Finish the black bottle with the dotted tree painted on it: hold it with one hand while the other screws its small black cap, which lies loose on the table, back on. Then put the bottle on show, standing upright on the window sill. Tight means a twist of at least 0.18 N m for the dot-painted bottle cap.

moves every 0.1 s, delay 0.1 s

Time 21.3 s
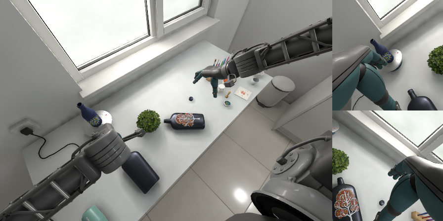C559 R545621351500600499433501574096t515488623i521606624m504606625r487607622e598504288 L454624289500600500567500426096t515512623i521394624m504394625r487393622e405584207

hold
B501500498
B504500491
B507500482
B511500473
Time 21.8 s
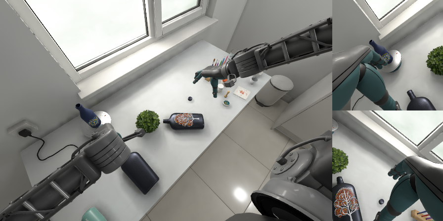C559 R545621350500600499433501574096t515488623i521606624m504606625r487607622e598504288 L454624289500600500567500426096t515512623i521394624m504394625r487393622e405584206

B514500464
B518501456
B522502449
B525503442
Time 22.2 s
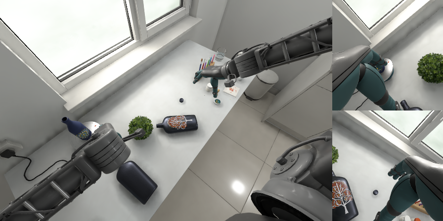C559 R545621351500600499433501574096t515488623i521606624m504606625r487607622e598504288 L454624289500600500567500426096t515512623i521394624m504394625r487393622e406584204

B527504436
B530506431
B532509426
B533511423
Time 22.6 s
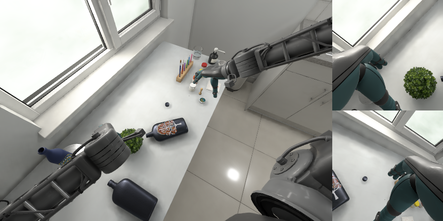C559 R545621351500600499433501574096t515488623i521606624m504606625r487607622e598504289 L454624289500600500567499426096t515512623i521394624m504394625r487393622e407584203

B534512420
B534515419
B533518419
B531519420
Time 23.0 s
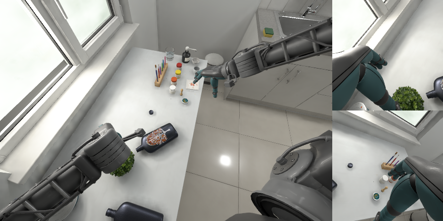C558 R545621351500600499433501574096t515488623i521606624m504606625r487607622e598504289 L454624290500600500567500426096t515512623i521394624m504394625r487393622e407584203

B529520421
B527521423
B524522427
B521522432
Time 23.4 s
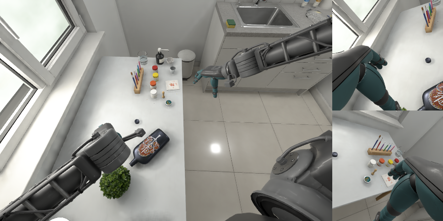C559 R545621351500600499433501574096t515488623i521606624m504606625r487607622e598504290 L454624289500600499567500426096t515512623i521394624m504394625r487393622e407584203

B518520437
B515518444
B512516451
B509514458
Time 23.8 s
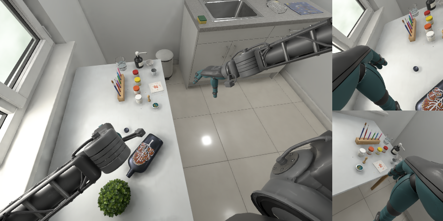C559 R545621351500600499433501574096t515488623i521606624m504606625r487607622e599504288 L454624289500600499567500426096t515512623i521394624m504394625r487393622e405584207

B506512466
B505509475
B504505484
B501502492
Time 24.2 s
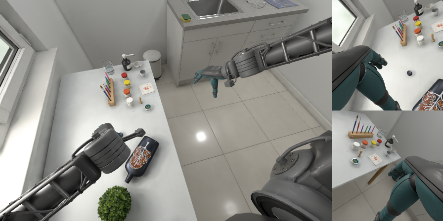C559 R545621350500600499433501574096t515488623i521606624m504606625r487607622e599504288 L454624289500600499567500426096t515512623i521394624m504394625r487393622e406584206

hold
hold
hold
hold
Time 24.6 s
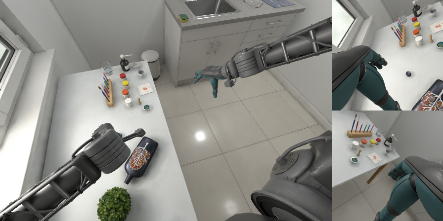C559 R545621351500600499433501574096t515488623i521606624m504606625r487607622e598504288 L454624289500600500567500426096t515512623i521394624m504394625r487393622e405584207

hold
hold
hold
Ri500501500
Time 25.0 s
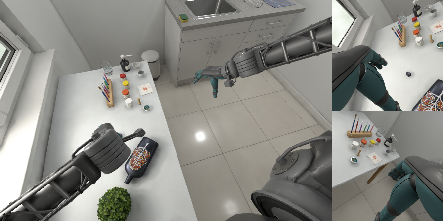C559 R545621351500600499433501574096t515488623i521606624m504606625r487607622e598504288 L454624289500600500567500426096t515512623i521394624m504394625r487393622e405584207

Rt500495498i500507497m500503498r500501499
Rt499487494i500515492m500511494r500507496
Rt498481488i500519487m500515490r500512493
Rt500481487i500518487m500520486r500519487
Rt498489490i500512489m500514489r500514490
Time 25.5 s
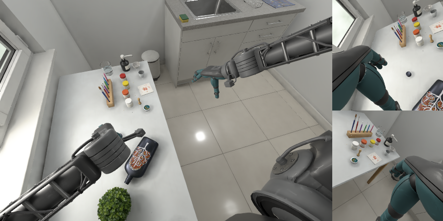C559 R545621351500600499433501574096t514476617i521618619m504616620r487613618e598504288 L454624289500600500567500426096t515512623i521394624m504394625r487393622e405584207

Rt499495494r500508493
Ri500502497m500503497r500506495
Rt501499499
Rt502499499i500500499
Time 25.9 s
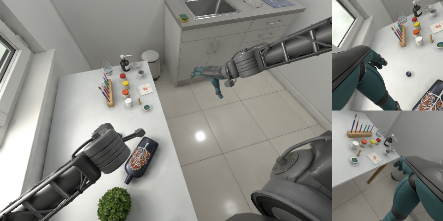C559 R545621351500600499433501574096t513464607i521630608m504630609r487628607e598504288 L454624289500600500567500426096t515512623i521394624m504394625r487393622e405584207

R499501500
R498504499500499500500
R498508498500498500500
R496510497500498500500
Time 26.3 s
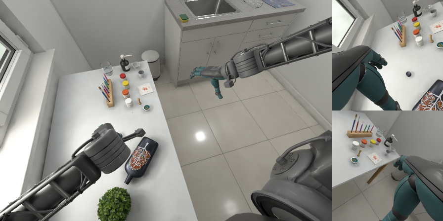C559 R545621350500600499433501574096t515464606i521630607m504631608r487631605e599505288 L454624289500600500567500426096t515512623i521394624m504394625r487393622e405584207

R494513496500498499500
R493516496500497499500
R492518494500496500500
R490520493500495500500
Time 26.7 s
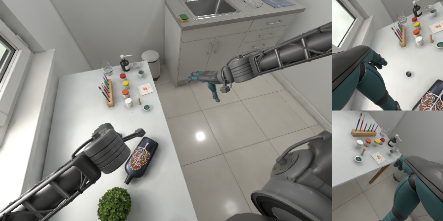C559 R543627349501600499430502571096t515464606i521630607m504631608r487631605e603510293 L454624289500600500567500426096t515512623i521394624m504394625r487393622e405584207

R488521492500495500500e516528517
R486522491500495500500e518533517
R485523489500495500500e518537517
R483523488500494500500e517540516
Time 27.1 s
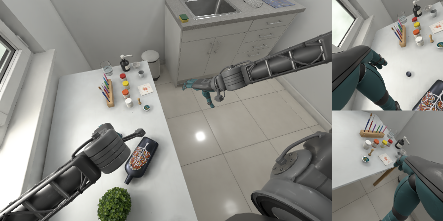C559 R537636345501600499425502566096t515464606i521630607m504631608r487631605e611522300 L454624289500600500567500426096t515512623i521394624m504394625r487393622e405584207

R482522487501494500500e516544515
R480522486501495500500e515547514
R479520486501495500500e512549512
R479519485501495501500e512550508
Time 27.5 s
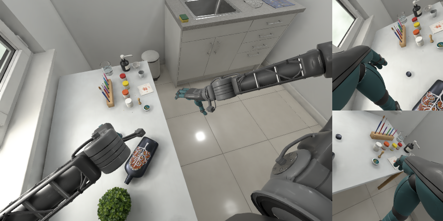C559 R530646340502600500419501559096t515464606i521630607m504631608r487631605e617541307 L454624289500600500567500426096t515512623i521394624m504394625r487393622e405584207

R479517485501495501500e508551506
R479514485501496501500e506551503
R480513485501497501500
R480511484501497501500
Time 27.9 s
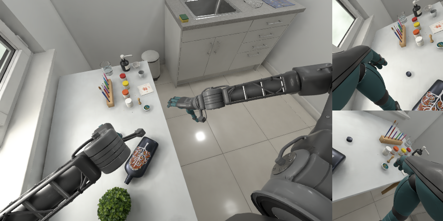C559 R520653333501600501415500553096t515464606i521630607m504631608r487631605e621563310 L454624289500600500567500426096t515512623i521394624m504394625r487393622e405584207

R481510485500497500500
R482508486500497500500e497548493
R483506487500497500500e496545491
R485505487e494541490
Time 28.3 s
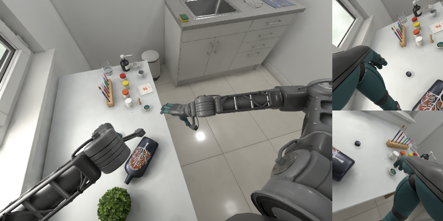C559 R512658327500600502413499549096t515464606i521630607m504631608r487631605e621585308 L454624289500600500567500426096t515512623i521394624m504394625r487393622e405584207

R486504488500499500500e493537490
R488503489e493532490
R490502491499499500500e493528490
R492502492e494524490
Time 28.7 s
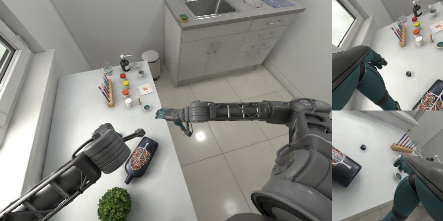C559 R505659321500600501412499547096t515464606i521630607m504631608r487631605e617604303 L454624289500600500567500426096t515512623i521394624m504394625r487393622e405584207

R493501493500499500500e494520491
R495501494500499500500e495516492
R496501496e496512494
R498501498e497507497
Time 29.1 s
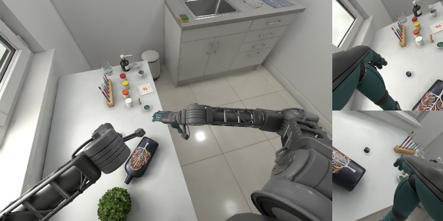C559 R503660318500600501411500546096t515464606i521630607m504631608r487631605e615610300 L454624289500600500567500426096t515512623i521394624m504394625r487393622e405584207

R499500499e499503499
Re499501499
hold
hold
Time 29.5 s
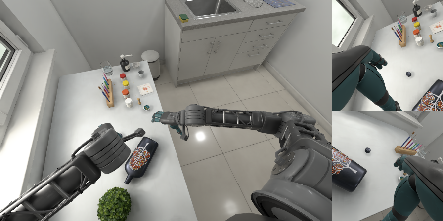C559 R502660318500600501411500546096t515464606i521630607m504631608r487631605e615612299 L454624289500600500567500426096t515512623i521394624m504394625r487393622e405584207

hold
R493502494499500500500 L494510507500504500500t500489501i500511501m500512500r500512500
R485504487 L488520515500508500500
R479507482 L482528521500511500500t500486501i500513500m500512500r500511500
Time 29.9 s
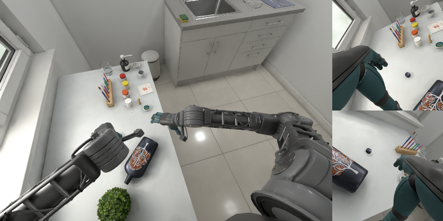C559 R500661316500600500411500546096t515464606i521630607m504631608r487631605e613614298 L452627291500600499564499423090t515506624i521401626m504400625r488400622e405585206

R477508479 L480533526501513500500t500488500i500511500m500512500r500512500
R474509476 L480537527501515500500t500488500i500512500m500512500r500512500
R472509474 L479537528501515500500t500489500i500510500m500512500r500512500e501507498
R471509474 L477538528500515500500t500490500m500502500r500506500
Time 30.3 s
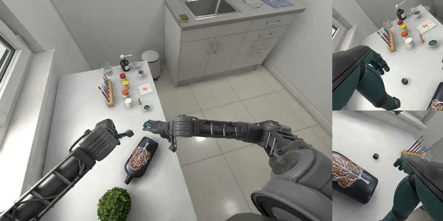C559 R490664306500600500411500546096t515464606i521630607m504631608r487631605e603625295 L444641303500600500547500412060t515491624i521416625m504416625r488415622e405590204

R472509474 L477537529501515500500t500498500i500503500m500503500r500503500
R472510474 L479537529501515500500t500490499i500507499m500504499r500501500
R472511475 L479538528501515500500t501477495i500515498m500510498
R473513475 L480539527501514500500t500502500i500499500m500501500
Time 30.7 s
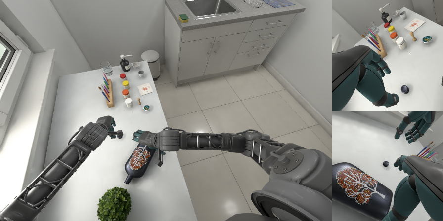C559 R477669295500600500411500546096t515464606i521630607m504631608r487631605e590636290 L434658315500600499526499403043t515481624i521424625m504421625r488420622e408593206

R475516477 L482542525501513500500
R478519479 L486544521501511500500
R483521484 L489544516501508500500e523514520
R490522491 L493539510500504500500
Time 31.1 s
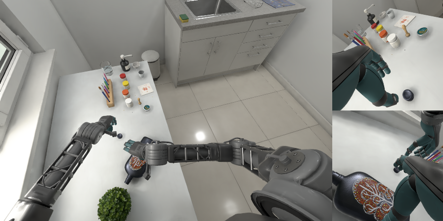C559 R467676285500600500411500546096t515464606i521630607m504631608r487631605e579642283 L427676325500600500508500400049t515485624i521421625m504421625r488420622e416600214

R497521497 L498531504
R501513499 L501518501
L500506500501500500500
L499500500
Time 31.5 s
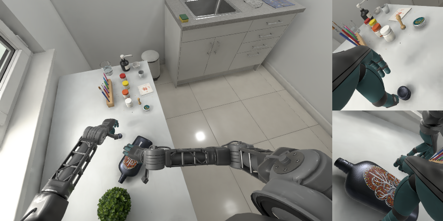C559 R465683284500600500411500546096t515464606i521630607m504631608r487631605e577643280 L426687326500600500506500400050t515486624i521421625m504421625r488420622e423605219

hold
R498500501500499500500 L501501500
R486501504500498500500 L501503500500495500500
R473503507500497500500 L502505499500490500500
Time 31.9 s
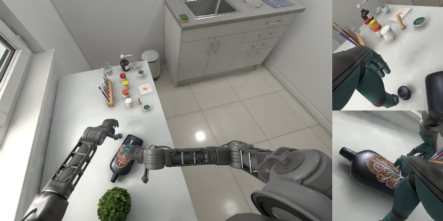C559 R464683284500600500411500545096t515464606i521630607m504631608r487631605e577643281 L426688326500600500507500400050t515486624i521421625m504421625r488420622e423605218

R467512508500497500500 L502508498500486500500
R471524507500497500500 L502511497500483500500
R483531504 L505512497500482500500
R495530501 L504513498500482500500
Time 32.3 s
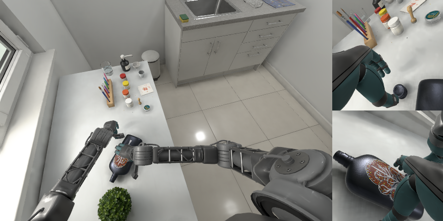C559 R452690287500600500409501541096t515464606i521630607m504631608r487631605e566644281 L427692325500600500529500404050t515486624i521421625m504421625r488420622e425607218

R501519500e501500500 L503517498500487500500
Ri500498502m500497502 L502520499500493500500
Rm500495504 L502519498500497500500
Ri500495504m500494504r500498501 L502513499
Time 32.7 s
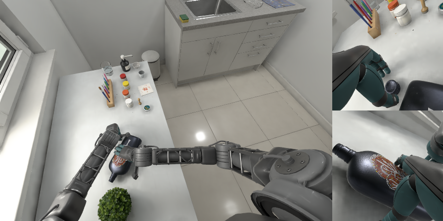C559 R450695288497600501409497541096t515464606i521633604m504634605r487633603e565644281 L428699325500600500544500410050t515486624i521421625m504421625r488420622e430612220

Rm500493505r500497502 L500506499
Ri500494505 Lt500499500
Ri500494505m500493505 Lt500498500
Ri500494505m500492505r500497502 Lt500497500m500499500
R506506497i500494505 Lt500494500i500505500m500504500r500505500
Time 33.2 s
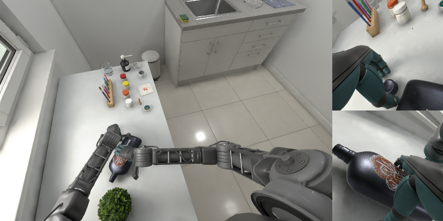C558 R450695288496600501409496541096t515464606i521632606m504633607r487631604e565644281 L428700325500600500545500410051t515488624i521421625m504421625r488420622e432613221

R506495497i500493504m500492505 L501502497
R506484498 L502499497m500504500r500505500
R504486499r500501500 Lt500495500i500505500m500504500r500505500
Ri500501500m501499501r500502499 L500499500t500495500i500504500m500504500r500505500
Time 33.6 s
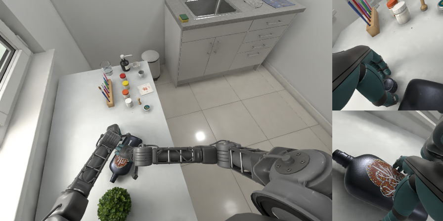C559 R451691287499600500409499541096t515464606i521625610m504626611r487629606e565644281 L428700324500600500545500411042t515483624i521426625m504425625r488425622e432613220

Ri500504498m500504498 Lt500496500i500504500m500504500r500505500
Rm500505497 Lt500496500i500504500m500504500r500505500
Ri500503498 Lt500496500i500504500m500504500r500505500
Lt500495500i500504500m500504500r500505500
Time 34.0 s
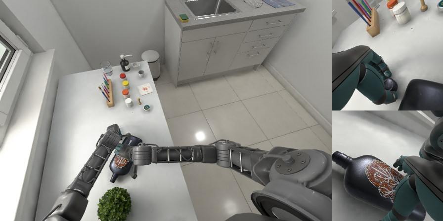C559 R451690287500600500409500541096t515464606i521629608m504629609r487631605e565643282 L428700324500600500545500411032t515478624i521431625m504431625r488432622e431613220

Lt500495500i500504500m500504500r500505500
Lt500495500i500504500m500504500r500505500
Lt499500500i500505500m500504500r500505500
Lt500494498i500502499m500501499r500502500
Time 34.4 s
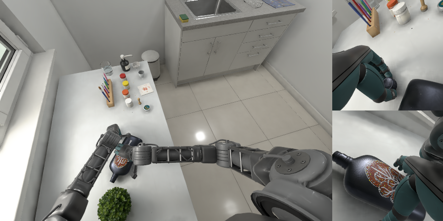C559 R451690287500600500409500541096t515464606i521630607m504630609r487631605e565643282 L428700325500600500545500410025t515475625i521435626m504435625r488439622e431613220

Lt501482495i500507497m500503498
Lt503472491i499512496m500505498
Lt503472490i499515495m500508497
L500498500i499516495m500510497
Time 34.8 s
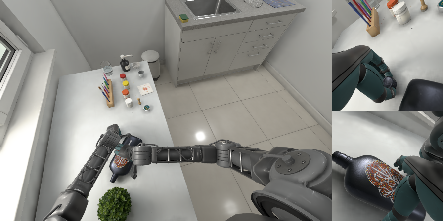C559 R451690287500600500409500541096t515464606i521630607m504630609r487631605e565643282 L428700324500600500545500410022t515471624i521435625m504434625r488439622e431613220

L500487500t502475491i499518494m501511496r500501500e491492499
L500475500e483487496
R499500500 L500464499500499500500
L501458497500498500500
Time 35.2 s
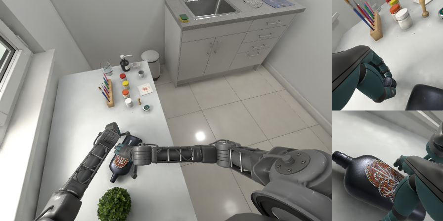C559 R451690287500600500409500541096t515464606i521630607m504630609r487631605e565643282 L428692324500600500545500411021t515471624i520435625m504434625r488440622e428610219

R500496500 L502453496500497500500
R500492500 L503453495499497500500e481480493
R500489500 L505452494499496500500e483479494
R499489500 L505453492500494500500e485481494
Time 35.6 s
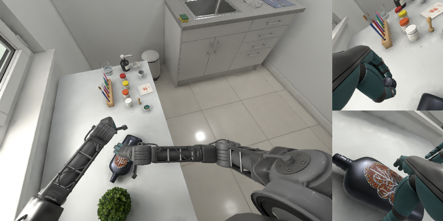C559 R451687287500600500409500541096t515464606i521630607m504630609r487631605e565643282 L429672322500600500549500413021t515471624i520435625m504434625r488440622e418602215

R495489500 L506453491500494499500
R491490500500499500500 L505453491499494500500
R489491501 L505453491499494500500
R489492501500499500500 L505453491500494500500e492480500
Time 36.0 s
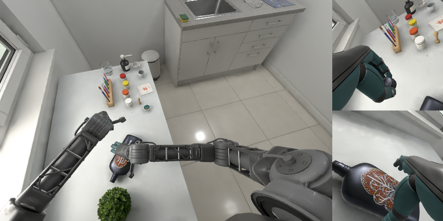C559 R449683287500600500409500540096t515464606i521630607m504630609r487631605e562643283 L431651319500600500557500418021t515471624i520435625m504434625r488440622e413595213

R489495500500499500500 L506454491500494500500e493479500
R488497500500499500500 L505456492500494500500e495481501
R489499500500499500500 L504463494499495500500
R491499500500499500500 L503471495499497500500
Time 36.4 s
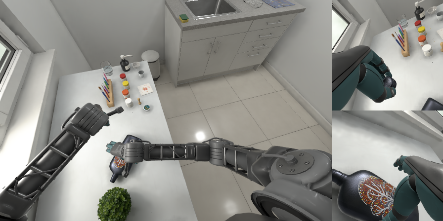C559 R444681287500600500408500539096t515464606i521630607m504630609r487631605e557642283 L434632315500600501564501423021t515471624i520435625m504434625r488440622e409586212

R495499500 L502484497
L501496499500499499500
hold
L501500500500500500500
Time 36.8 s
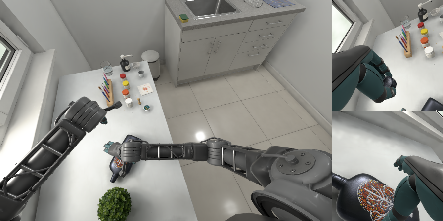C559 R442681287500600500408500538096t515464606i521630607m504630609r487631605e555642284 L434626314500600500566500425021t515471624i520435625m504434625r488440622e409583213

R500502501 L500500500
R501510501
R503519500
R504525500500499500500
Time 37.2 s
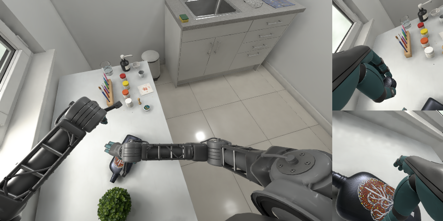C559 R442684288500600500408500539096t515464606i521630607m504630609r487631605e555642283 L434626314500600500566500425021t515471624i520435625m504434625r488440622e409583213

R503528500
R502525501
R502520500500499500500 Lt501475491i500517494
R502512500
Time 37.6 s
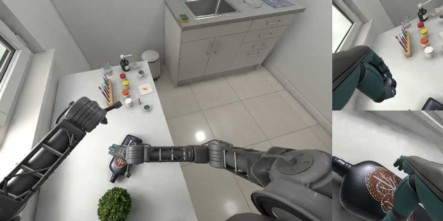C559 R443695288500600500407500538096t515464606i521630607m504630609r487631605e557643281 L434626314500600500566500425021t515471624i520435625m504434625r488440622e409583213

hold
hold
hold
R499501501t500508507i500487510m500488510r500488510 Lt504465485i499522492m501515494
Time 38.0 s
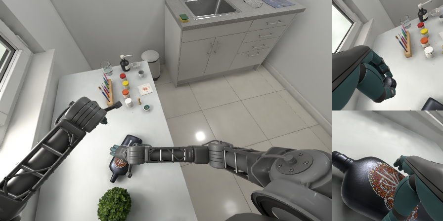C559 R444697288500600500407500537096t515464606i521630607m504630609r487631605e557643281 L434626314500600500566500425021t515471624i521435625m504434625r488440622e409583213

R498502502i500494505m500495504r500494505 Lt504463482i499524490
Rt500504504i500494505m500494504r500494505 Lt505461482i498525490m500517493r500501500
Rt500501501i500495504m500494504r500494504
Rt500501501m500495504r500495504
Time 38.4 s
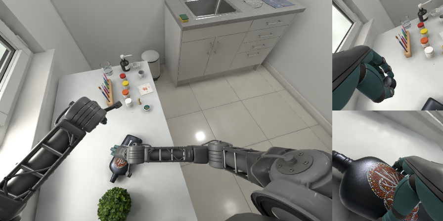C559 R443697288500600500407500537096t515470612i521622614m504623614r487623611e557643281 L434626314500600500566500425019t512469623i524437625m503434625r488441622e409583213

Rt500502501i500493504m500495503r500494504
Rt500503502i500493504m500495503r500495504 Lt509463482
Rt500504502m500495503r500494503
Rt500505503i500501500m500496503r500494503
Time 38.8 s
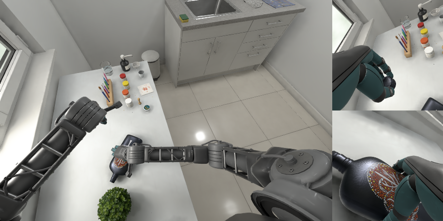C559 R443697288500600500407500537096t515473614i521615619m504615620r488615617e557643281 L434626314500600500566500425018t513469624i523437625m502434625r488441622e409583213

Rt500505503i500501499m500496503r500494503
Rt500505503m500496503
Rt500504503m499500500r500501500
Rt500504502m500500499r500501499 Li497525489m503517492
